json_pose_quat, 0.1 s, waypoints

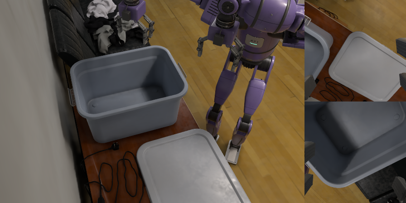R 433 -483 446, 0 0 -100, 0 -100 0, 128. L 480 -89 487, 0 0 -100, 0 100 0, 128. Camera 1355 69 1213, -59 -30 -75, -44 90 -1
{"right": {"position": [0.433, -0.483, 0.446], "rotation": [0.000, 1.000, 0.000, 0.000], "gripper": 0.128}, "left": {"position": [0.480, -0.089, 0.487], "rotation": [0.000, 0.000, 1.000, 0.000], "gripper": 0.128}}

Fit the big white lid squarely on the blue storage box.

{"left": {"position": [0.481, -0.088, 0.484], "rotation": [-0.002, -0.009, 1.000, -0.006], "gripper": 0.088}}
